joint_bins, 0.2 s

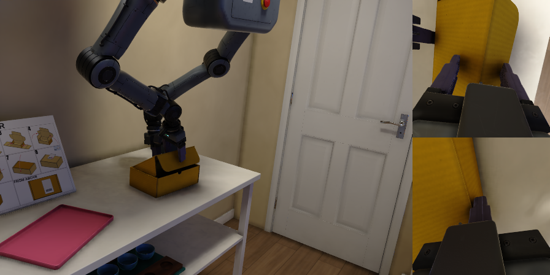R joints 30 4 -63 42 -56 -44 11, 352 -57 71, -18 0 -98, 98 1 -18, 0. L joints 21 29 -92 98 -13 -46 15, 214 -20 148, 16 -38 -91, -99 0 -17, 72. Torso joints 764. Base. Camera -756 1009 610, 60 -75 -26, -76 -64 9

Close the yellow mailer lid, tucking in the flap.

128 128 128 128 128 128 128 0 129 128 113 127 163 126 108 177 128 128 128 128
